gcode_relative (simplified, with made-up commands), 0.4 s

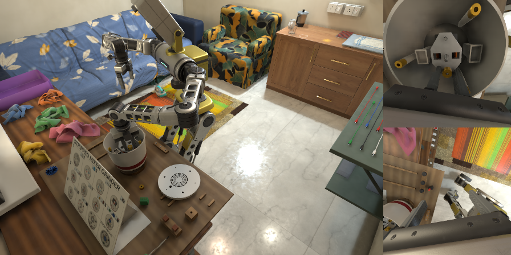R 300 -121 288, 0 0 -100, -71 -70 0, 102. L 445 258 175, -1 0 -100, -100 0 1, 29. Base. Camera 546 1040 927, -37 -65 -67, -86 52 -3

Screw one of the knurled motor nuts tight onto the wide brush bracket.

T2 G91 G1 X0.0 Y0.0 Z0.0 A0.0 B0.0 C21.0 S21.4
